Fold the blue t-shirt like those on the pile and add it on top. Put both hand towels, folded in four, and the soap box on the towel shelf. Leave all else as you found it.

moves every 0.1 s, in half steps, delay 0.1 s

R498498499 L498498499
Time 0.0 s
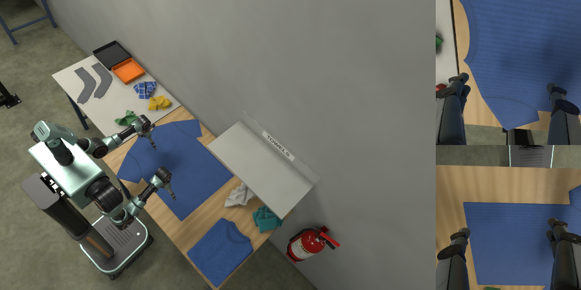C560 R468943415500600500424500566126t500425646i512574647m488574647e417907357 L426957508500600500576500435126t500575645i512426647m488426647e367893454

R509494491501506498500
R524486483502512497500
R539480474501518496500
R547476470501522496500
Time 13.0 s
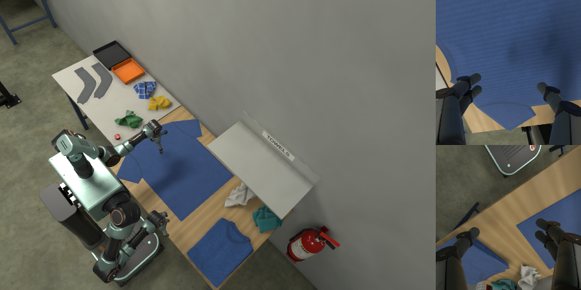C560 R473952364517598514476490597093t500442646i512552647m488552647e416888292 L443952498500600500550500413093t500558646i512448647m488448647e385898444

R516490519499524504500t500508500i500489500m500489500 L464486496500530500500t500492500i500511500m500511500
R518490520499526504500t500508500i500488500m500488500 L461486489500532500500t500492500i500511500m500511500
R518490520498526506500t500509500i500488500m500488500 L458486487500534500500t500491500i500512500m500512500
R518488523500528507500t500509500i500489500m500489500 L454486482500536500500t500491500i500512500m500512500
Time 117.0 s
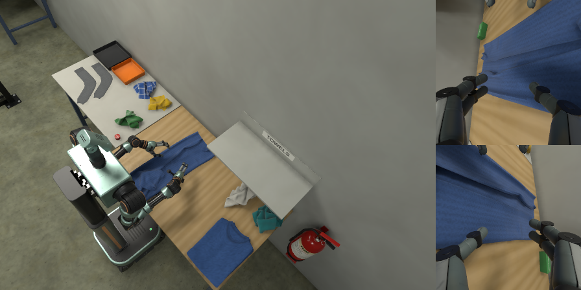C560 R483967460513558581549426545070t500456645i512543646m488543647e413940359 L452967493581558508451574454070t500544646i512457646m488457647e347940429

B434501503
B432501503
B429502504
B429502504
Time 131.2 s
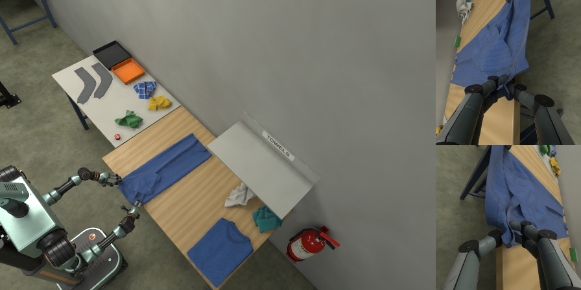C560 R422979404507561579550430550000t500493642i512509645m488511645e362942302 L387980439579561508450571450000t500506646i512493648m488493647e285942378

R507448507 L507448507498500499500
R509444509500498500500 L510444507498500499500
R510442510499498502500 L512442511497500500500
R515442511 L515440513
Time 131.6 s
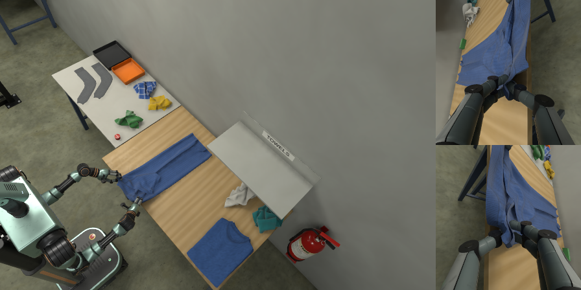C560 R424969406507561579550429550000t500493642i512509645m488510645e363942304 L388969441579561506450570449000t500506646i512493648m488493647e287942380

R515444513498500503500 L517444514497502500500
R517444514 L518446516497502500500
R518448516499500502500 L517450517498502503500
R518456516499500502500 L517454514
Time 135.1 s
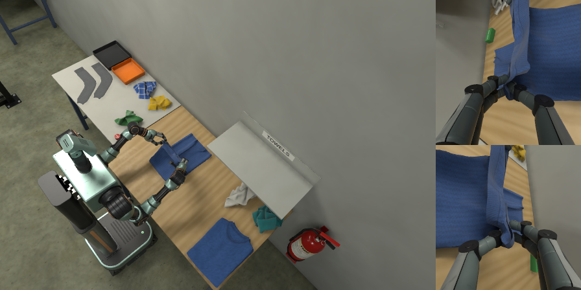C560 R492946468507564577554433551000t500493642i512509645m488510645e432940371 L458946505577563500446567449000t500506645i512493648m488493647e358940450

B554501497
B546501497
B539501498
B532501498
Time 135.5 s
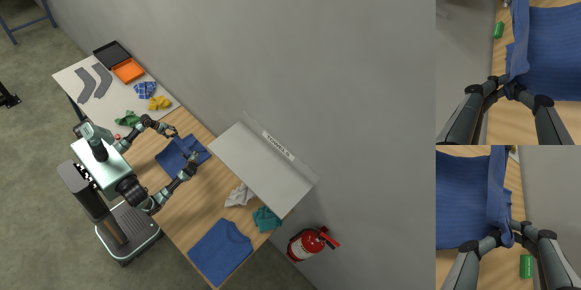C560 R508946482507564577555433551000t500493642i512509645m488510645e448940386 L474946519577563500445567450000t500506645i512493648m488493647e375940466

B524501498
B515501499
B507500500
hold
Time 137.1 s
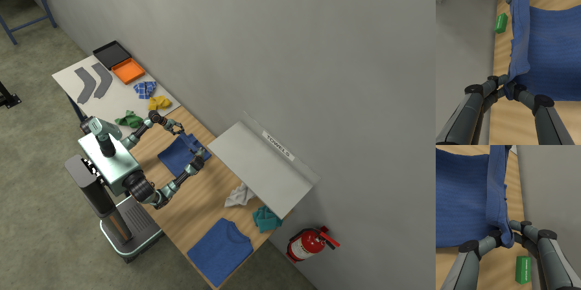C560 R517949490506568573558438553000t500494642i512509645m488510645e458939397 L483949527574568498442562447000t500506645i512493648m488493647e386939476

R517528514486504509500 L518528513494498515500
R518532516483504510500 L518532516493496517500
R520536517482504512500 L520536517492496519500
R520538517481504513500 L522538518489496522500
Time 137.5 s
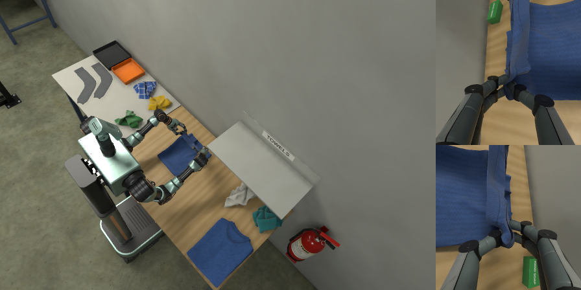C560 R522957494502578563564451559000t500494642i512509645m488510645e464936406 L488957531564577495435550442000t500506645i512493648m488493647e394935483

R520540517478504514500 L520540517488496523500
R520540517477504515500 L518540516488498526500
R516540516476504517500 L517540514488498526500
R515536513476502517500 L515536513490498525500
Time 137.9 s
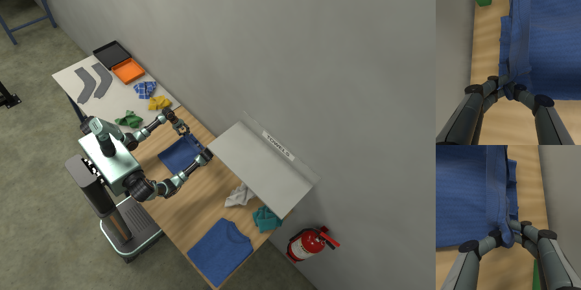C560 R525966497495586551570466563000t500494642i512509645m488510645e470932412 L492966534551585489430534438000t500506645i512493648m488493647e401931489

R513534512477502515500m500478489 L513534512491498523500
R511530508481502513500i500477488 L510530510492498521500
R509528509483502510500 L510528507492498519500
R508524506486502509500 L508524506494498515500
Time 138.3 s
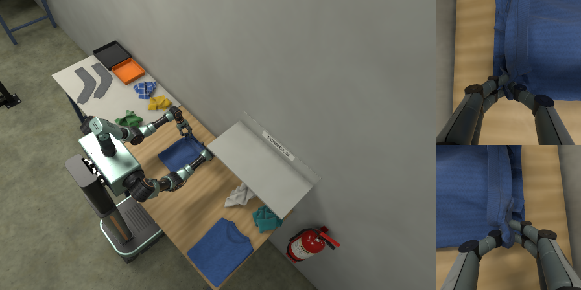C560 R528974500486592537573484566000t500493643i512509645m488510645e479923421 L494974537536592483426517435000t500506645i512493648m488493647e410923496

R506520505487500508500 L505520506495498514500
R503512502492500504500 L500512503
Rm500478489
L497498498500500500500
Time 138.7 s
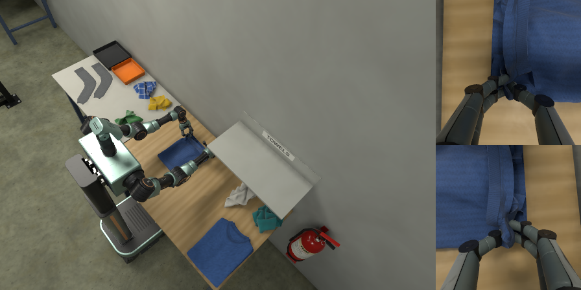C560 R530978501482594530574493567000t500493642i512508645m488509645e484916426 L496978538529594480426509433000t500506645i512493648m488493647e415916501

hold
hold
hold
hold
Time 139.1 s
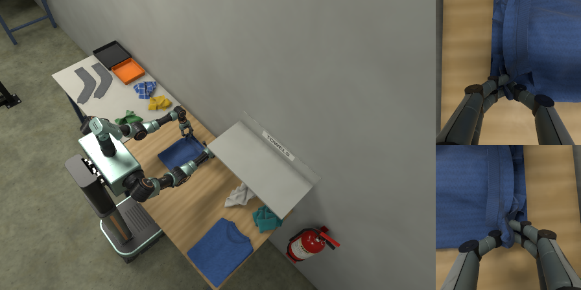C560 R529978501482594530574493567000t500494642i512508645m488509645e484916426 L495978538529594480426509433000t500506645i512493648m488493647e415916501

hold
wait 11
R500498497501500498500 L498498499
R500498500502500497500t500519488i500484491m500484492 L500498500504500498500t500475483i500522487m500520489
R503498502505500496500t500502498i500499498m500499499 L503498502505500496500t500495494i500504495m500503496
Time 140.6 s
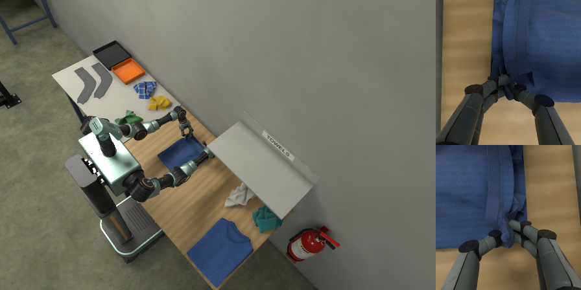C560 R529978501482594530574492567000t500494642i512508645m488509645e484916426 L496978538529594480426509433000t500506645i512493648m488493647e415916501

R503498502506500495500t500486502i500512501m500511501 L503498502505500494500t500514499i500487498m500487499
R503500502506500492500t500482503i500515502m500514502 L504498505505498494500t500518500i500484499m500484500
R502500504506500492500t500481503i500515502m500514502 L504500505506498495500t500520502i500482500m500483501
R504498505507500493500t500491502i500507501m500507501 L504498505506500495500t500510502i500491501m500491501
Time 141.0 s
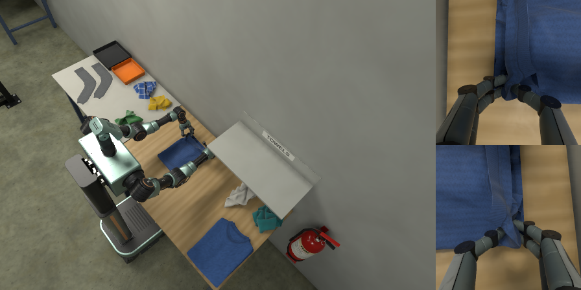C560 R531978502486593533573487567016t500484644i512516646m488516646e483918425 L497978539533593484427514434013t500515644i512485646m488485646e414917500

R503500502506500495500t500498500 L503498502505500494500t500503501m500497501
R503498502505500494500t500501500 L502500501504500495500t500499500i500501500m500501500
R503498502504500495500 L500500500502500497500i500501500m500501500
R500498500502500497500 L499498502
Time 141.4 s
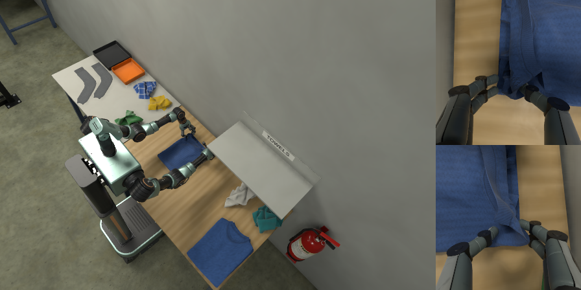C560 R532978503490592538573481566031t500475645i512524647m488523647e482920424 L498978540536592487427519434032t500525646i512476647m488476647e413918499

R498498499 L500498500501500498500
hold
hold
hold
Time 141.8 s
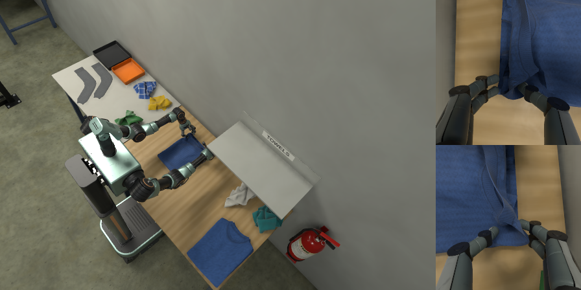C560 R532978503492592538572479566031t500476645i512524647m488523647e481920424 L498978541537592488428520434030t500524645i512477646m488477647e413919499

hold
L497496498
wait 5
R503498502502500497500t500498500i500502500m500502500 L502498504502500497500t500502500i500498500m500498500
R509498509506500495500 L507498507506500495500
R512498511509500491500 L510498510509500491500
R512496511509502491500 L513498509507500490500
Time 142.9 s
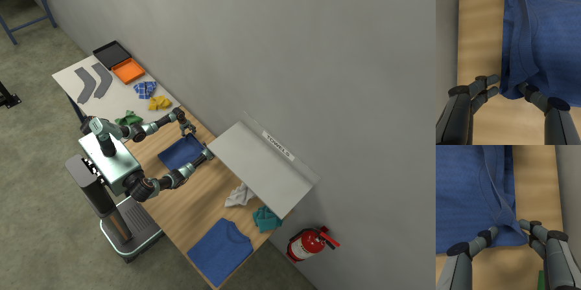C560 R533978505493591540572477565033t500474645i512525647m488525647e481920424 L499978542539592489428523435033t500525645i512476646m488475647e413919499

R510498510507500490500 L512498511507500490500
R513498512507500490500 L512498514509500491500
R515498513509500491500 L515498513510500490500
R517496514510500490500 L517498514510500490500
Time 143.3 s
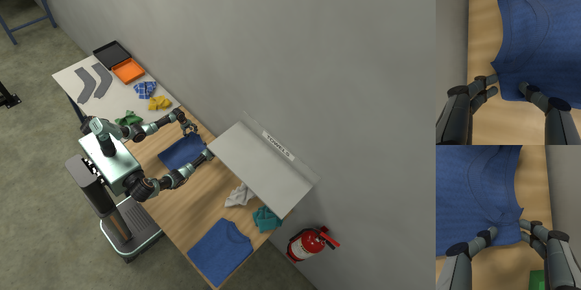C560 R536978507499589545570468564035t500474645i512525647m488525647e481920423 L502978545545589495430531436034t500526645i512475646m488475647e413919499

R519498518510500490500 L520498517507500490500
R522498521507500490500 L524496522507500490500
R524498522507500490500 L524498522509500491500
R522498518509500491500t500496500i500504500m500504500 L520498520510500490500t500505500i500495500m500496500
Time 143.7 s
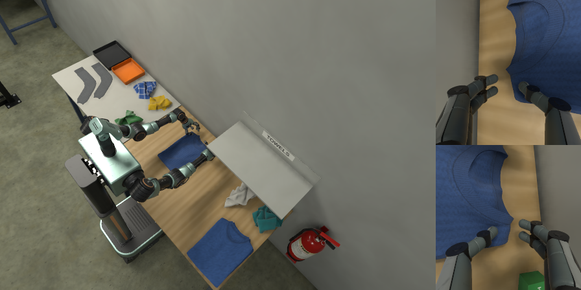C560 R541978512505586551568460561035t500473645i512525647m488525647e483918425 L507978549551586500432540438034t500526645i512475646m488475647e414917501

R513492509507500493500t500494500i500505500m500505500 L510494510507500490500m500495500
R503484502507500493500t500494500 L502486504504500491500t500505500
R494472498t500495500 L497472498502502494500t500502500
R492460497506498499500 L494460495501502496500i500499500
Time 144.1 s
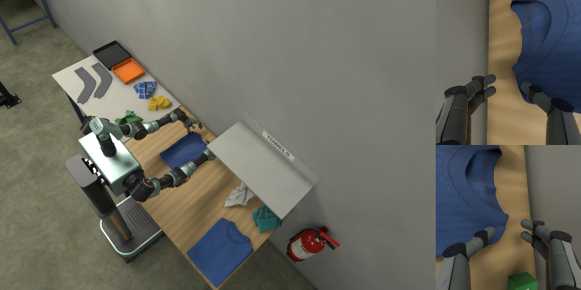C560 R544977515509583555566453559044t500468645i512530647m488529647e483917425 L510977552556583504435547441043t500531645i512471647m488471647e414916502

R494454495506498499500t500501500 L494454495501502496500
R492460494506498499500t500497500i500505500m500505500 L493458493501502496500t500504500i500495500m500495500
R490466493t500495500i500508500m500508500 L491466491499502494500t500507500i500492500m500492500
R489472492504498501500 L490472490t500507500
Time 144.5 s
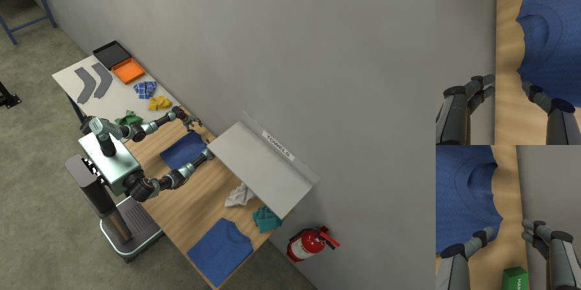C560 R543969514509580559565450558048t500466645i512531647m488531647e481920423 L509969551559581504435550442046t500532645i512469647m488469647e412919499

R485476489 L485478489500502497500
R482480487502498501500 L485478487500502497500
R479480485503498500500 L481482482500502497500
R478482482504498501500 L480482480498502496500
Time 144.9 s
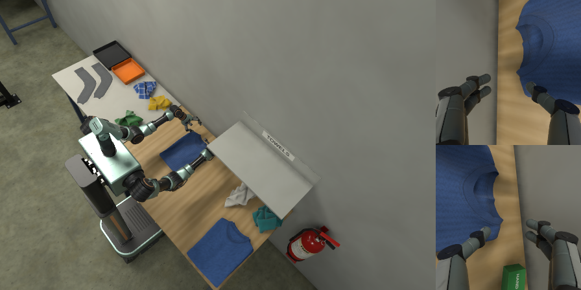C560 R540964512508579560564449558059t500461645i512538647m488538647e479923421 L507964549561579503436551443059t500539645i512462646m488462647e409923497

R477484481 L478484479
R475486480 L478484479
R475488480502498501500 L479488478500502497500
R477490481 L478490476
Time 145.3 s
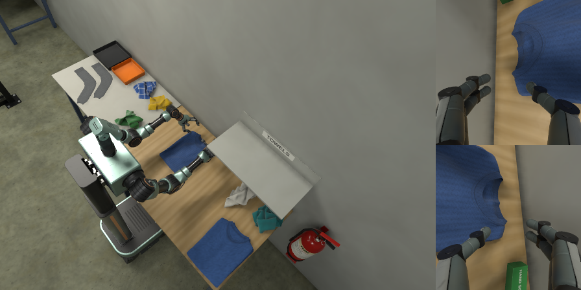C560 R536961509508578562564448557059t500461645i512538647m488538647e475927417 L503961545562578501436552443059t500539645i512462646m488462647e406927493

R478492479503498500500 L476492478
R477492481 L478492479498500499500
R477496481502500501500 L478494479
R478496482502500501500 L480494480500502497500
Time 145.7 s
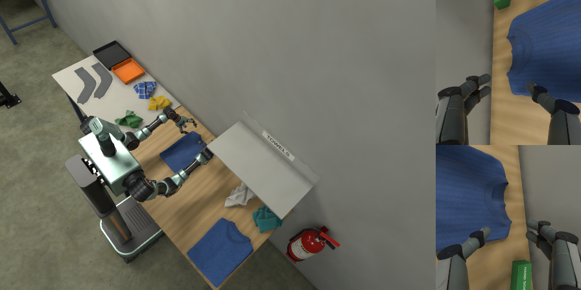C560 R531959504507577563563447557059t500461645i512538647m488538647e470931413 L499959540563577501437552443060t500539645i512462646m488462647e402930489

R478496482 L480498480500502497500
R478498482502498501500 L480498483
R485498489 L487498488
hold
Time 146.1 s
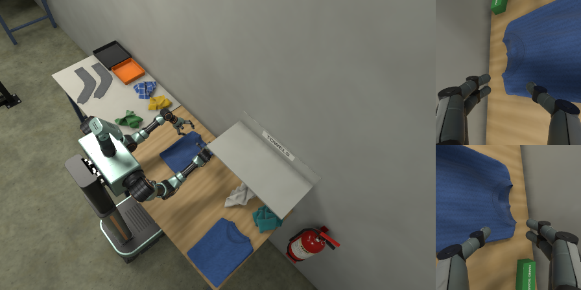C560 R527959500506576564563447557059t500461645i512538647m488538647e466934410 L494959536565576500437553443060t500539645i512462646m488462647e398933485

hold
hold
hold
B499500500
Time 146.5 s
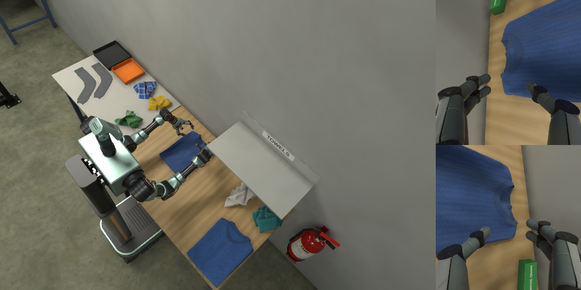C560 R527959501506576564563447557059t500461645i512538647m488538647e467934410 L494959536564577500437553443060t500539645i512462646m488462647e398933485

B493499501
B482497502
B469494504
B456492505
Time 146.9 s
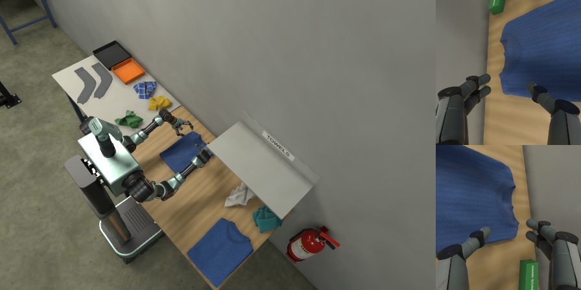C560 R525960499505577564563448557059t500461645i512538647m488538647e465934408 L492960535564577500437552443060t500539645i512462646m488462647e396933482

L493490490501500498500 B447491506
B440490507
L498498499 B437488508
B437488508
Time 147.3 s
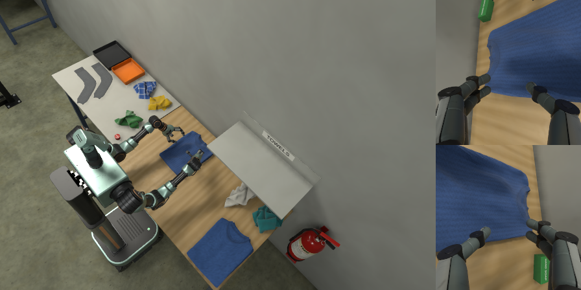C560 R509959483504576565562447558059t500461645i512538647m488538647e451934391 L476958518565576501438553442060t500539645i512462646m488462647e382933465

R503500500 B440489508
B446490507
B453492506
B462494505
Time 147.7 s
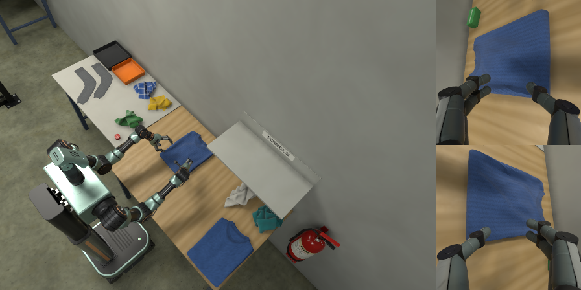C560 R492958465503576565561447559059t500461645i512538647m488538647e437934372 L458958499565576503440553441060t500539645i512462646m488462647e365933444

B475496503
B488498501
R502502504500500500500
R502502504
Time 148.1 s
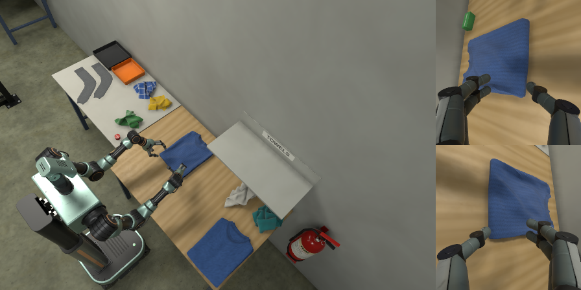C560 R484958456502576565560447560059t500461645i512538647m488538647e430934363 L450958490565576503440553440060t500539645i512462646m488462647e357933435

hold
hold
hold
hold
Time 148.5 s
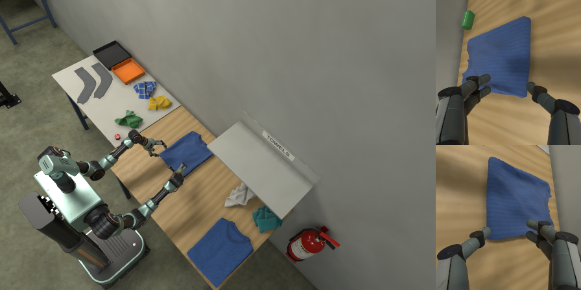C560 R485959458502576565560447560059t500461645i512538647m488538647e430934363 L451959491564576503440553440060t500539645i512462646m488462647e358933435

hold
hold
hold
hold
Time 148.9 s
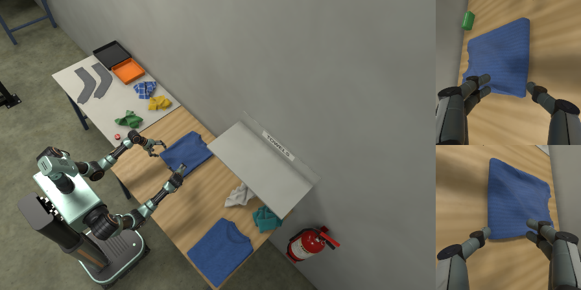C560 R485959457502576565560447560059t500461645i512538647m488538647e429934363 L451959491564576503440553440060t500539645i512462646m488462647e357933435

R497508500495500504500t500505500i500495500m500495500 L498508499496500505500t500495500i500505500m500505500
R498520503487502508500 L502520501492498511500
R500530510483502510500t500505500i500495500m500495500 L504530505490498517500t500495500i500505500m500505500
R500536510481502513500t500505500i500495500m500495500 L505536506488498521500t500495500i500505500m500505500
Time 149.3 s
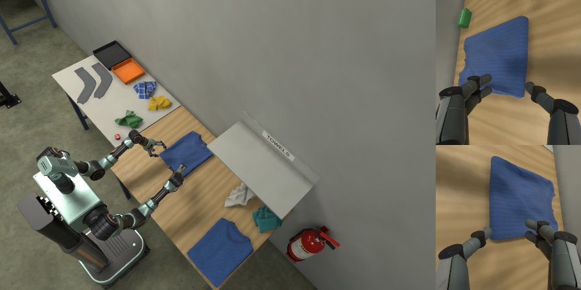C560 R484961457501579561562451562054t500464645i512535647m488535647e431933365 L451961491561579501438549438054t500536645i512465647m488465647e359932436

R500540510479502515500t500509499i500493499m500493499 L504540505485498524500t500491499i500506499m500507499
R499536509478502514500t500502500i500497500m500497500 L504538505486498522500t500497500i500503500m500503500
R497532508481502513500t500510498i500492499m500492499 L502532504487498518500t500490498i500508499m500509499
R499524504486502509500t500498500i500501500m500501500 L500524503489498515500t500502500i500499500m500499500
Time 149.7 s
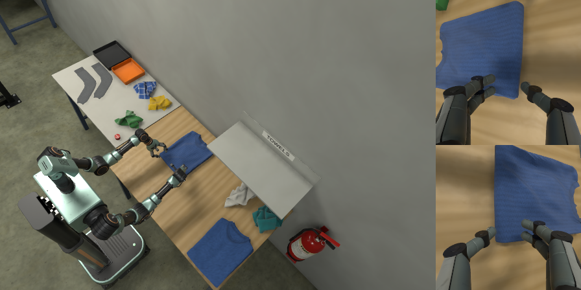C560 R485970460493587549567468567041t500471645i512529646m488529646e435928372 L452970492548587493433532433041t500529645i512471646m488471646e365927443

R499512502492500504500 L500512500
R498502499497500500500
Lt500503501
hold
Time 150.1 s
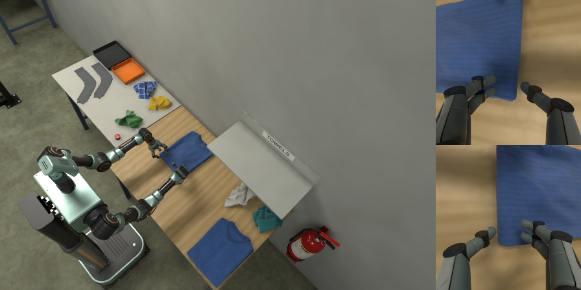C560 R485974460489590542568476569042t500470645i512529646m488529646e438925375 L452974493543590489432524431042t500530645i512471646m488471646e367924446

L498500499
R500504500 L498504499
R500508500 L500510500
R500514500 L500514500
